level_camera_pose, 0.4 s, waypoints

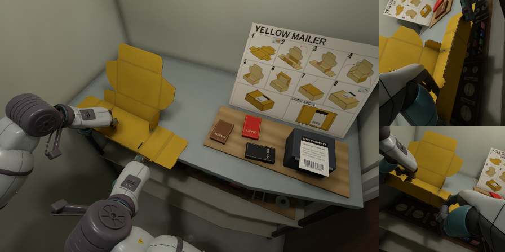R -173 572 203, -20 96 18, 41 -9 91, 0, tips 45 96 117, 40 136 149, 8 50 81. L -328 576 415, -29 89 35, -87 -9 -48, 41, tips 22 -15 153, 22 -99 155, 8 -54 93. Base. Camera 1463, -1 81 59, 100 1 0
R457643301480596518541491591000t500500500i500500500m500500500 L418644354471589535413491452041t500500500i500500500m500500500 B500500500

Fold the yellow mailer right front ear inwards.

R458641306475596512538499592000i500501500 L417646354469589533413488452040t500501500i502502500
